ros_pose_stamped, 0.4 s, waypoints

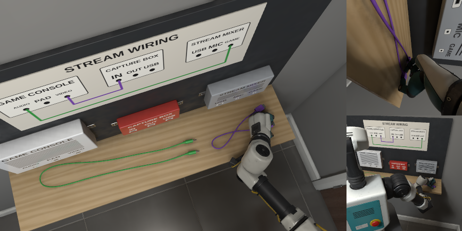R 374 -641 863, -34 -60 -72, 87 -49 0, 8, tips 17 29 108, 18 61 109, 6 44 64, -10 41 57, -21 41 52. Base. Camera 419 -185 2037, 19 -22 -96, -76 -65 0
pose: {position: {x: 0.3742, y: -0.6406, z: 0.8625}, orientation: {x: 0.801, y: 0.467, z: -0.323, w: 0.188}}
gripper: {position: 0.0080}
thumb: {thumb_x: 0.0169, thumb_y: 0.0293, thumb_z: 0.1076}
index: {index_x: 0.0179, index_y: 0.0605, index_z: 0.1089}
middle: {middle_x: 0.0063, middle_y: 0.0440, middle_z: 0.0639}
ring: {ring_x: -0.0097, ring_y: 0.0410, ring_z: 0.0571}
little: {little_x: -0.0214, little_y: 0.0406, little_z: 0.0516}
base: {forward: 0.0000, left: 0.0000, turn_left: 0.000}

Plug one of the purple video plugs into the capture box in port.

pose: {position: {x: 0.3764, y: -0.6389, z: 0.8882}, orientation: {x: 0.801, y: 0.467, z: -0.324, w: 0.188}}
gripper: {position: 0.0000}
thumb: {thumb_x: 0.0183, thumb_y: 0.0453, thumb_z: 0.0979}
index: {index_x: 0.0219, index_y: 0.0413, index_z: 0.0969}
middle: {middle_x: 0.0063, middle_y: 0.0447, middle_z: 0.0634}
ring: {ring_x: -0.0101, ring_y: 0.0434, ring_z: 0.0555}
little: {little_x: -0.0212, little_y: 0.0408, little_z: 0.0513}
base: {forward: -0.0001, left: -0.0002, turn_left: 0.001}
